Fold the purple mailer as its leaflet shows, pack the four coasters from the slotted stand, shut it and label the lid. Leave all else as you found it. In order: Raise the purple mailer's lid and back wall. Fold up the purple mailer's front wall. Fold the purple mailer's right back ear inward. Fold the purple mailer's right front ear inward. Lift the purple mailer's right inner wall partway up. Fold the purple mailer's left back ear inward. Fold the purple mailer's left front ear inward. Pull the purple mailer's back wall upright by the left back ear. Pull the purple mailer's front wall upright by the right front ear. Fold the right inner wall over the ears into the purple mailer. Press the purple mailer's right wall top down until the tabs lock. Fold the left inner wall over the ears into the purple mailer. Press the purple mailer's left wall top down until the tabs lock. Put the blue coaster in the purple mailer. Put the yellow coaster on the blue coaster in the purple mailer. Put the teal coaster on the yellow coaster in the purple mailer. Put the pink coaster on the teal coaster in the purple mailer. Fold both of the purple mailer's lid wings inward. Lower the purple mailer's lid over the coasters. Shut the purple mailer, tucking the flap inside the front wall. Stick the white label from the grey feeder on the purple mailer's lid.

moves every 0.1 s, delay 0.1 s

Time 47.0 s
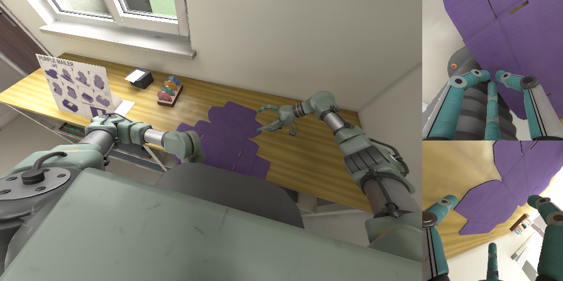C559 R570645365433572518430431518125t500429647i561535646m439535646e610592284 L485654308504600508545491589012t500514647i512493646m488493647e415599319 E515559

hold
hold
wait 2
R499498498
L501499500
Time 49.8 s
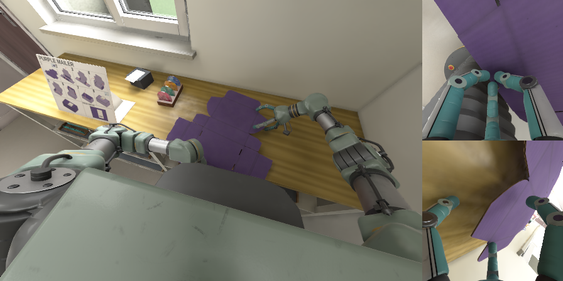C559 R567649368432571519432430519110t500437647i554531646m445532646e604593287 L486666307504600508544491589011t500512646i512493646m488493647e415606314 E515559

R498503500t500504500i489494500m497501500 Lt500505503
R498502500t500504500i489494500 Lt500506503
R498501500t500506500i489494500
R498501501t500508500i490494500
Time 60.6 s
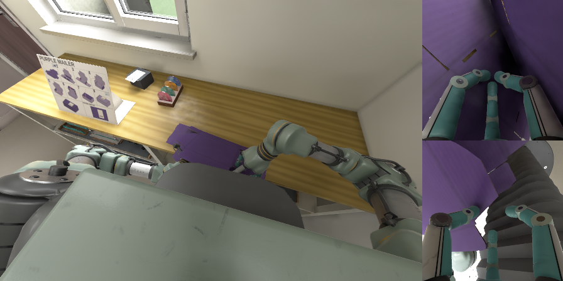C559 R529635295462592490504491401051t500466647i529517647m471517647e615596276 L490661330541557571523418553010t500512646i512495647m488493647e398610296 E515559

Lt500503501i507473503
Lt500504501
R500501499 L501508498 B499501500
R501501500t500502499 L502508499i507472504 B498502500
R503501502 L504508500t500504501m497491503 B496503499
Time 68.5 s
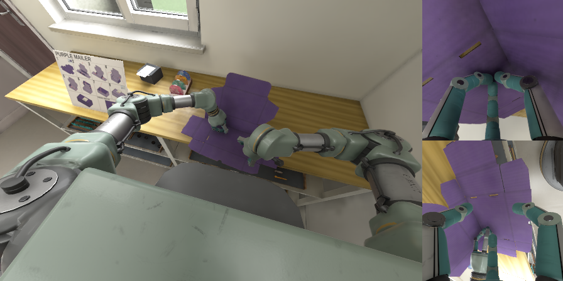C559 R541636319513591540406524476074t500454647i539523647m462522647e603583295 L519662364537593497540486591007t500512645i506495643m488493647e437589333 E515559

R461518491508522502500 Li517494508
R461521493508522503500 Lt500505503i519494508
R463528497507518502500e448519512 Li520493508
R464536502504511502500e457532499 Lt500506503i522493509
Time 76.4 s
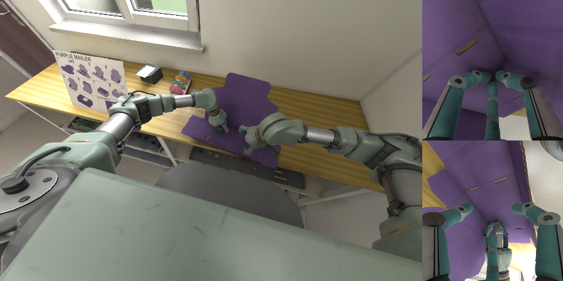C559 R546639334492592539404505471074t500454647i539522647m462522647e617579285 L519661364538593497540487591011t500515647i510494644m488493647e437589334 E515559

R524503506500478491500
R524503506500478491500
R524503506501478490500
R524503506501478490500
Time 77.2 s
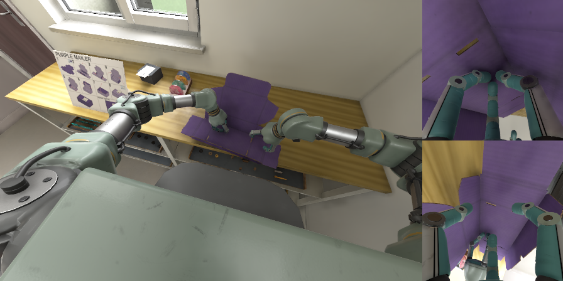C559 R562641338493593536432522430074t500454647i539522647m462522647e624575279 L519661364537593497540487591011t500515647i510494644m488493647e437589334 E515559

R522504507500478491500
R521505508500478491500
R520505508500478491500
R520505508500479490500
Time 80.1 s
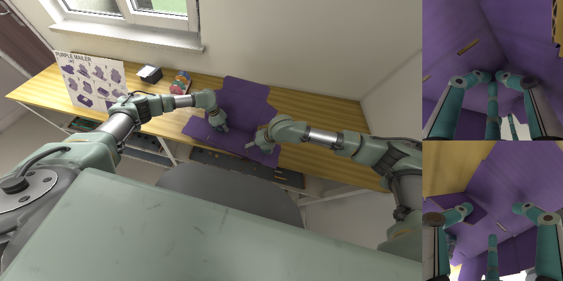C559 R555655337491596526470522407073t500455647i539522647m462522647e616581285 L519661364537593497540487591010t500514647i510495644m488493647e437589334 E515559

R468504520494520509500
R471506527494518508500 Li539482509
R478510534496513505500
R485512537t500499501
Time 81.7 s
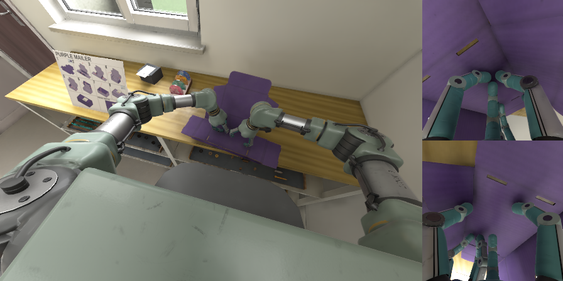C559 R542656349487597521444510418073t500454646i538522647m462522647e604583294 L520661364538593497540487591011t500514647i510494644m488493647e438589333 E515559

R507467479i501501500 Li540482509
R507467483t500501501
R505476489t500501500 Li539482509
hold
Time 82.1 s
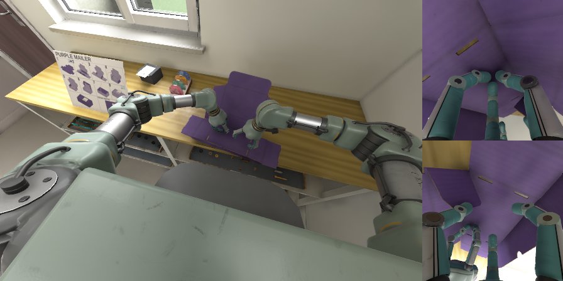C559 R544645342487597522444511418074t500454647i539522647m462522647e611576292 L519661364538593497540487591011t500514647i510494644m488493647e437589334 E515559

R500496499 Li539483509
hold
hold
hold
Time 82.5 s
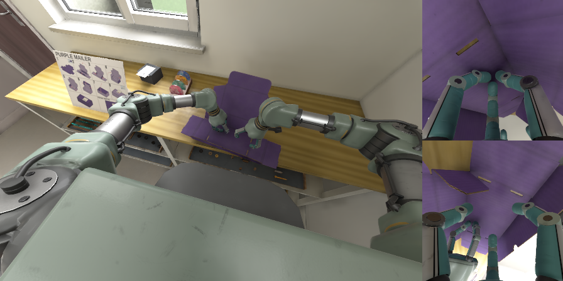C559 R545644341487597521444510418073t500455646i539522647m462522647e611575292 L519661364538593497540487591011t500514647i510494644m488493647e437589334 E515559

hold
Li538483509
hold
R503497494504501502500e510507489
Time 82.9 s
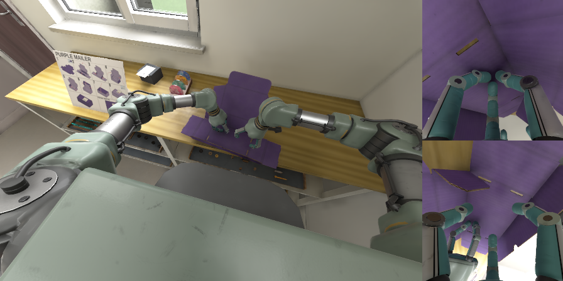C559 R545644341487597521444510418073t500455646i539522647m462522647e611575292 L519661364538593497540487591011t500514647i510494644m488493647e437589334 E515559

R507494486509504505500
R511491479514506508500 Li538484509
R512489476516507509500
R511489475516507510500
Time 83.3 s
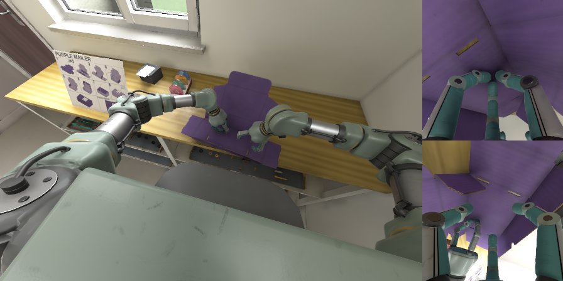C559 R548641336482592535439517423073t500455646i539523647m462522647e620579282 L519661364538593497540487591011t500514647i510494644m488493647e437589334 E515559

R511489475516507509500 Li537484509
R510491474516507509500
R509493471516506509500
R507497466513505507500
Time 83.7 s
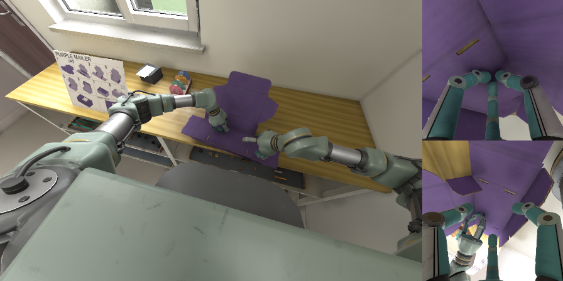C559 R551638327476581553430524432074t500455646i539523647m462522647e628585266 L519661364538593497540487591011t500514647i510494644m488493647e437589334 E515559

R506501462509503505500
R503511471 Li536484509
R501523486
R499532499
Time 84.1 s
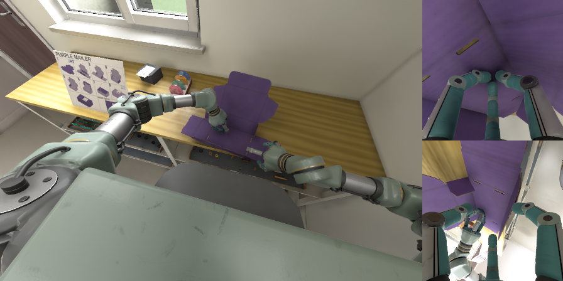C559 R553640317474575560428526436074t500455646i539523647m462522647e632590254 L519661365537593497540487591011t500514647i511494644m488493647e437589334 E515559

R498536505
R502526513498498499500
R508510523497494498500 Li535484509
R509497534495490497500
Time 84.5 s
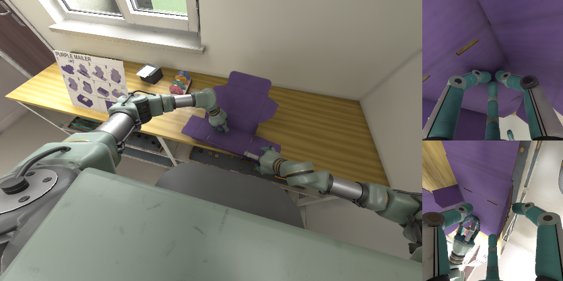C559 R554650321473576558429525434074t500455646i539523647m462522647e630593254 L519661365537593497540487591011t500514647i510494644m488493647e437589334 E515559

R503492540494487497500
R493492541493485497500
R483494539493485497500i500498499
R475497534492485498500 Li535485510
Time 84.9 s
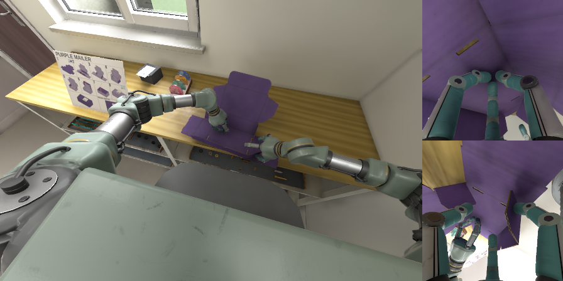C559 R553648334467582547442522421075t500455646i540525647m462522647e628583268 L519661365537593497540487591011t500514647i510494644m488493647e437589334 E515559

R470501529490485499500i499497499
R468505522487485500500i498497500 Li534485510
R466508515485486501500
R467510508484487502500i497498500 Li535485509
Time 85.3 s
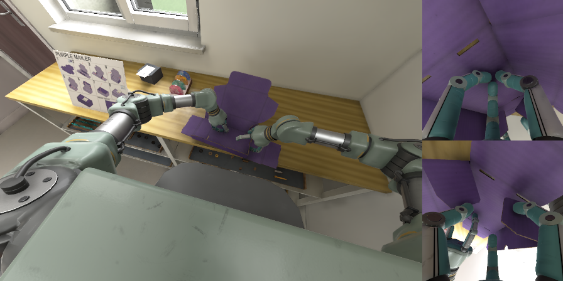C559 R542650342460587529457510410074t500455646i540522646m462522647e619578284 L519661364537593497540487591010t500514647i509494644m488493647e437589334 E515559

R469510502483488503500
R471511495483490504500 Li536485510
R471512490483491505500
R477510489487494504500
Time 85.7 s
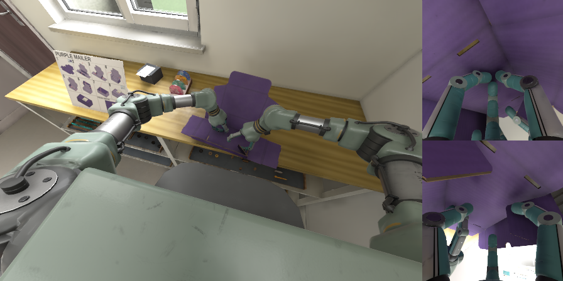C559 R532654340454589506469490405072t500455646i538521646m462522647e608578293 L519661364537593497540487591010t500514647i509494644m488493647e437589334 E515559

R487506493493496503500i499501500 Li537484509
R495501497
Ri499502501
Ri500502501
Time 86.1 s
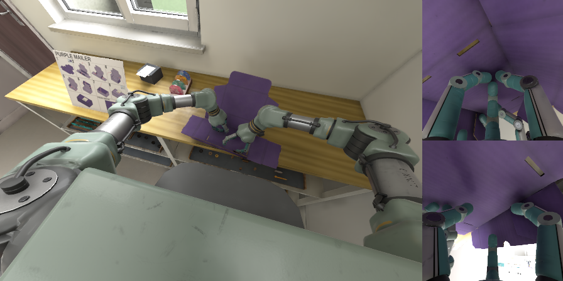C559 R528655338452588499473484405072t500455646i538521646m462522647e605580295 L519661364537593497540487591010t500514647i509494644m488493647e437589333 E515559

Li538484509
hold
Ri501502500
R506493503504502499500
R515483507509505497500
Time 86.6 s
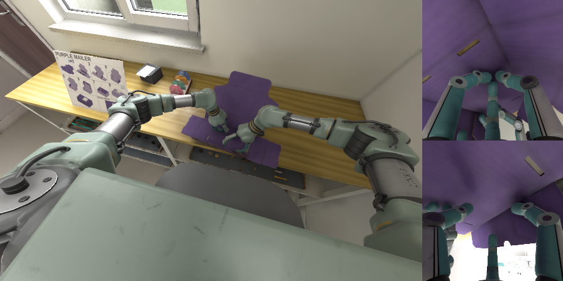C559 R528655338452588499473484405073t500455646i538522647m462522647e606579294 L519661364537593497540487591010t500514647i509494644m488493647e437589334 E515559

R522472510511506496500 Li539484509
R523465509510506497500i501501500
R521461507508504498500
R518458505507504498500i501500500
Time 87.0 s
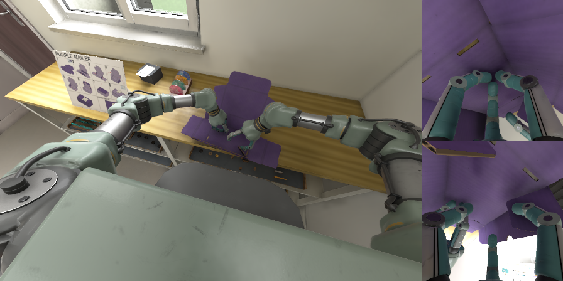C559 R536646342456589512466496406074t500455646i539523647m462522647e614572291 L519661364537593497540487591010t500514647i510495644m488493647e437589334 E515559

R513466504i500499500
R507480502 Li539483509
R502493501501500500500
hold
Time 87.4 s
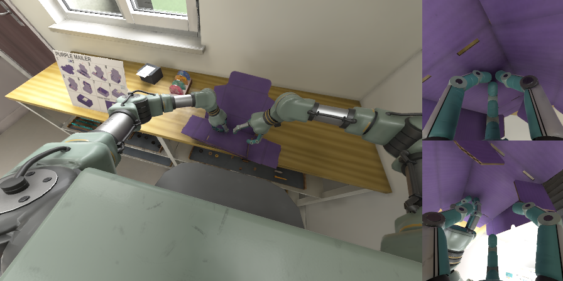C559 R540636343458589518464502407074t500455646i539522647m462522647e617566290 L519661364537593497540487591010t500514647i510495644m488493647e437589334 E515559

Li540483509
hold
hold
hold
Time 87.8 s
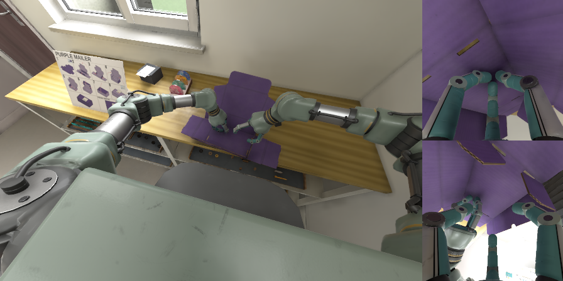C559 R540636343457588519464502407073t500455646i539522647m462522647e618566289 L519661364537593497540487591010t500514647i510495644m488493647e437589334 E515559

R510500493501507498500
R521499486503514497500
R529498480505519496500
R531498478506521496500
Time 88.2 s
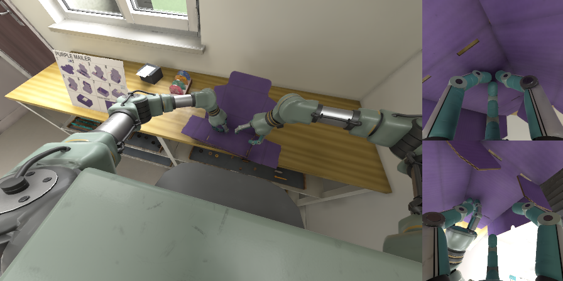C559 R544636340462589524455505411073t500455646i539522647m462522647e623565284 L519661364538593497540487591010t500514647i509494644m488493647e437589333 E515559

R531499478506521496500 Li541482509
R531499479506521495500
R530499480505521495500
R530499480505521495500 Li541482508
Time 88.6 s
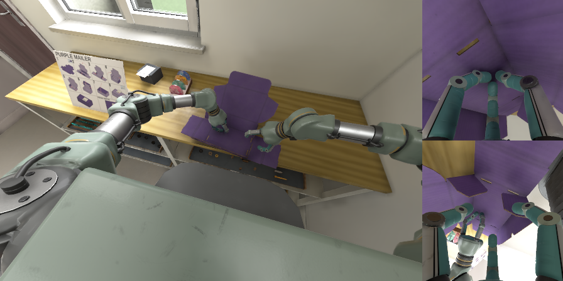C559 R556636334474588539435514425073t500455646i539522647m462522647e630566275 L519661364537593497540487591010t500514647i510494644m488493647e437589334 E515559

R529502479505521496500
R529505477505520496500
R527513474504518496500
R525521472503515496500
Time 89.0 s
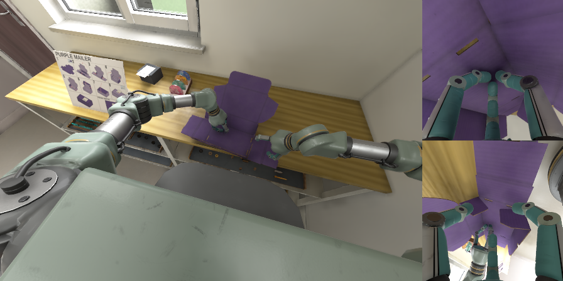C559 R567637326489586549420522444073t500455646i539522647m462522647e634570266 L519661364538593497540487591011t500514647i511494644m488493647e437589334 E515559

R523530469501513497500
R521537469500511498500 Li539483509
R514539478500507499500
R507538489
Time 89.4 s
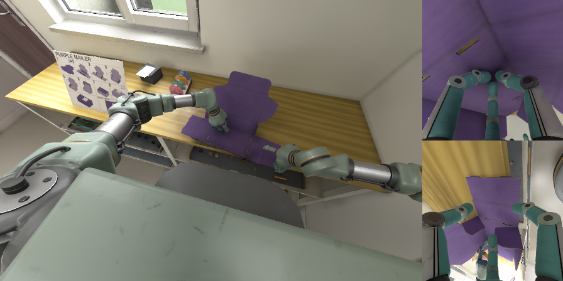C559 R575647316500586551413525457073t500455646i539522647m462522647e636578257 L519661365537593497540487591011t500514647i511494644m488493647e437589334 E515559

R501536498
R498534502
R500524508e493509507 Li538483509
R503512514
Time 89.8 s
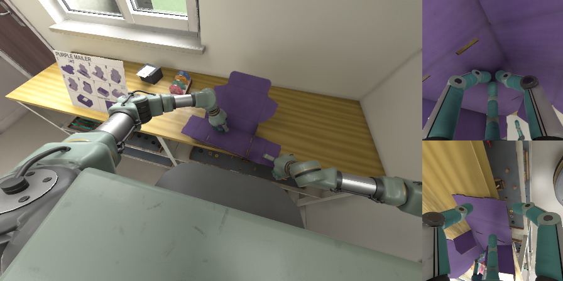C559 R576660315501586551413526459073t500455646i539522647m462522647e634584256 L519661365537593497540487591011t500514647i511494644m488493647e437589334 E515559

R506502519
R506498520
R504492515
R502487508 Li537483509
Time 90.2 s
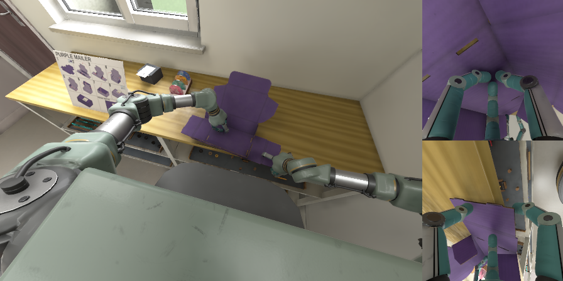C559 R578662321501586552413526459073t500455646i539522647m462522647e633582259 L519661365537593497540487591011t500514647i511494644m488493647e437589334 E515559

R499482503
R499479502500501500500
R498473506500503500500
R498466512500506500500
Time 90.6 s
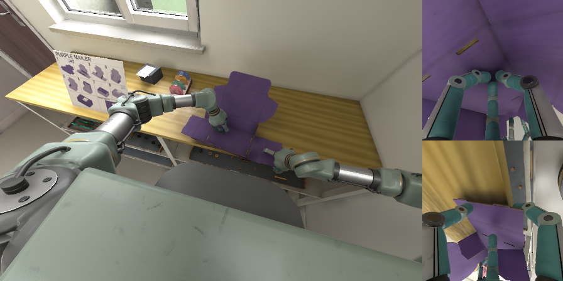C559 R578656322501586551412525459074t500455646i539523647m462522647e634579260 L519661365537593497540487591011t500514647i511494644m488493647e437589334 E515559

R497463516501511499500
R495462518502516499500 Li536484509
R490464517504519499500i496497499
R483463517505520499500
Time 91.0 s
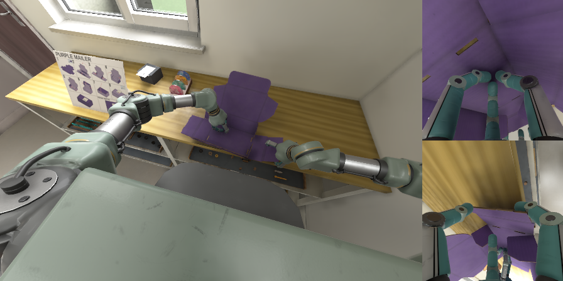C559 R578644327508585552408526472077t500455646i543524647m462522647e632575267 L519661365538593497540487591011t500514647i511495644m488493647e437589334 E515559

R478465517505519499500i493497500
R473468517504516499500i493497500e471490546 Li535482509
R470473518502512500500i493498500
R467478518501509501500
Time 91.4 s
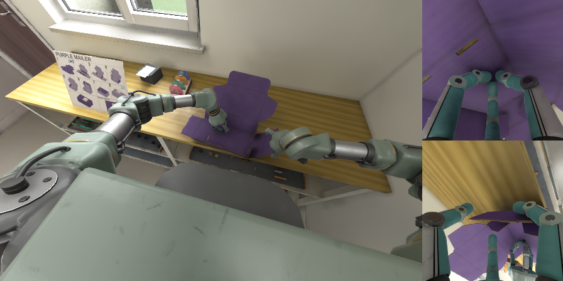C559 R571633332520582553404528493073t500455646i539522646m462522647e623573281 L519661365538593497540487591011t500514647i510495644m488493647e437589334 E515559

R465484519499506502500
R465489518497503502500
R474493514 Li535482510
Ri499501501
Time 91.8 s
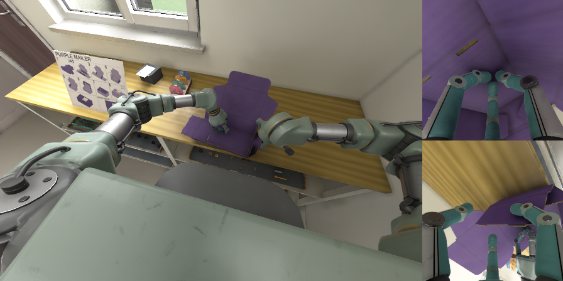C559 R560627338522584550403526499071t500455646i536521646m462522647e613569292 L519661364538593497540487591010t500514647i510495644m488493647e437589334 E515559

Ri500501501
R502500499i500502500
R517502493498498502500i500502500
R532504486496496504500i501502500
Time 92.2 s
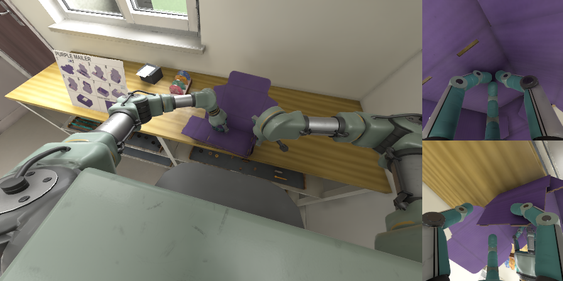C559 R558627339521584550403525499072t500455646i537522647m462522647e614569292 L519661364538593497540487591010t500514647i509495644m488493647e437589334 E515559

R542502483495493507500 Li537481509
R542499483494491510500i502501500
R533492488493490511500
R521486494491489512500i501500500 Li538481509
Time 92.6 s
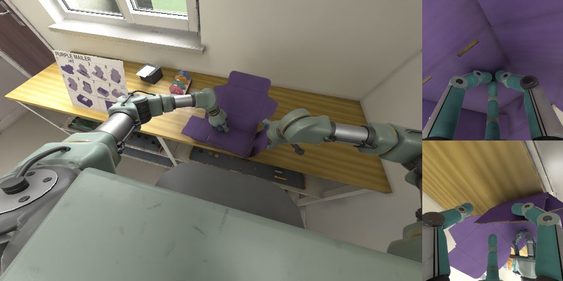C559 R571628333510588545402517489073t500455646i538523647m462522647e629568274 L519661364538593497540487591010t500514647i509495644m488493647e437589334 E515559

R506479502490489512500
R495477507489490511500 Li537480509
R492482507492493507500
R494490504
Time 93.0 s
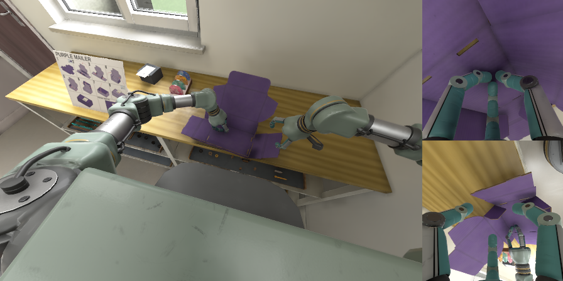C559 R573622333492593535403501476073t500455646i539523647m462522647e633562271 L519661365538593497540487591010t500514647i510495644m488493647e437589334 E515559

Li538480509
Li538480509
R499499500
Li539479509
hold
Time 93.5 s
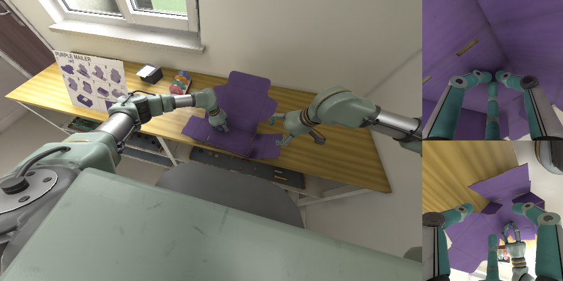C559 R573620334490594533403499474073t500455646i539523647m462522647e633562271 L519661364538593497540487591010t500514647i509495644m488493647e437589334 E515559

hold
R498499501
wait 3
R491502504499499501500t500504500i496498500m504498500 L498504498t500503500i542477507m498498500
R483505507498499501500t500512500i490494500m510494500 L499494499500500500500i543476507
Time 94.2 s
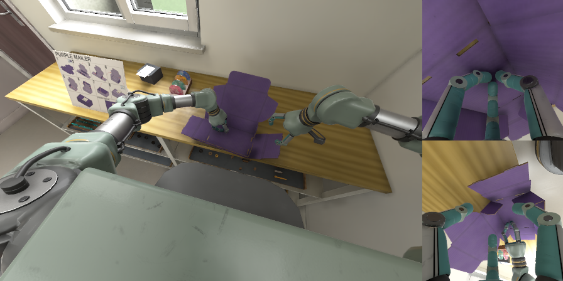C559 R572620334490594533403499474073t500455646i539523647m462522647e633562272 L519661364538593497540487591010t500515647i510495644m487493647e437589334 E515559

R477508510497498501500t500512500i490494500m511494500 L499481499i543476507
R475508510497498501500t500512500i489493500m511494500 L493471498i537479505m499499500
R474508510497498501500t500512500i489493500m511493500 L484473501502502501500i528484502
R474508509497498502500t500512500i489493500m511493500 L477479505505503502500i510494500
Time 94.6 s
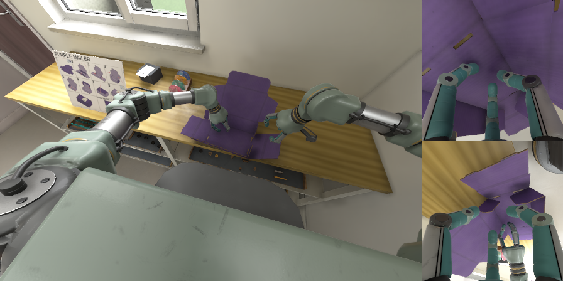C559 R565623336488595529404497472045t500470647i527516647m474516647e627563278 L519655363537593497540487591041t500517647i545475652m486491647e434585334 E515559

R475508508497498502500t500512500i489493500m511493500 L472485509507505503500i475513498
R476508509497498501500t500502499i496498498m504498498 L470488510508505503500i467518496
R476508509497498501500t500509496i487493493m513493493 L469489511508505503500i471516495
R476508510497498501500t500503500i497499499m503499499 L469490512508505503500i485509496
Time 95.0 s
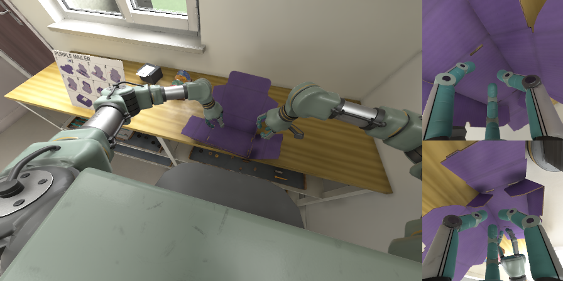C559 R557626340486596525405494470021t500481646i516509646m484509646e621565285 L510650367534594503545481587026t500517647i525486650m485491647e426581334 E515559

R475508510498498502500t500508497i491495496m509495496 L469490512507505503500
R475508510498498502500t500512494i485491491m515491491 L470490512507506503500
R476508509498498502500t500499502i502501503m498501503 L470490512508506503500e482489497
R476508509497498501500t500498502i501501502m499501502 L470490511508505504500i499500499e481489496
